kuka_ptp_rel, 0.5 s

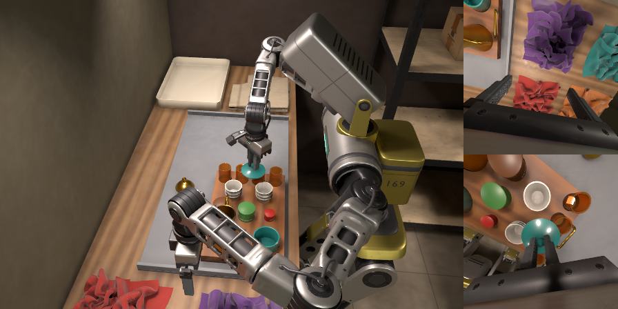R joints 104 46 -109 133 -89 77 41, 308 -145 150, 0 0 -100, 71 -71 0, 15. L joints 108 67 -96 103 -81 98 -144, 420 340 252, 0 0 -100, 0 100 0, 110. Torso joints 372. Base. Camera 274 881 1063, 8 -76 -65, -99 -10 0

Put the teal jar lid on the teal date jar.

R: PTP_REL {A1 -2.49, A2 -25.43, A3 6.23, A4 -7.18, A5 2.51, A6 -0.22, A7 18.39}
R: GRIP(8.3)
